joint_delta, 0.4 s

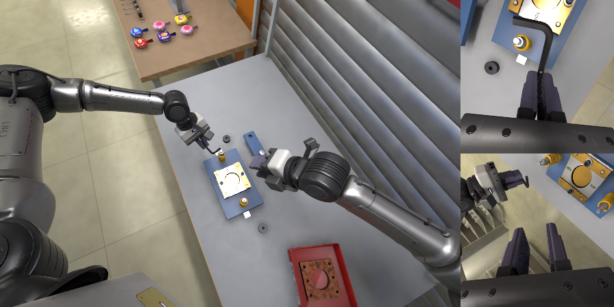R joints 70 27 -85 117 74 -49 88, 406 68 303, 0 70 -71, -1 -71 -70, 25. L joints 67 65 -98 107 92 -50 -73, 433 293 155, 0 -41 -91, -95 29 -13, 6. Torso joints 453. Base. Head 33 66. Camera 210 32 799, 34 22 -91, 54 -84 0

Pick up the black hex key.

R499500500500498501502500 L512472521606554581710494 B500500500 E500500
